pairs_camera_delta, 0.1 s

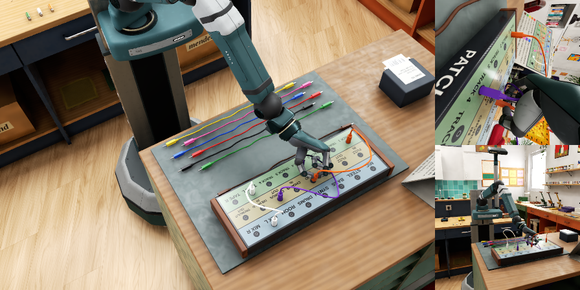R 264 92 1212, 9 100 3, 100 -9 -3, 1, tips 16 35 107, 24 57 110, 6 45 63. Base. Camera 1147, -7 -58 -81

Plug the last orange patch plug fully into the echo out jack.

position x=-2 y=-3 z=+8 rotation rx=+3.4 ry=+0.0 rz=+0.9 grip=-1 thumb thumb_x=+3 thumb_y=+11 thumb_z=-6 index index_x=-2 index_y=-13 index_z=-8 middle middle_x=+0 middle_y=+0 middle_z=+0 | base forward=+0 left=+0 turn_left=+0.0
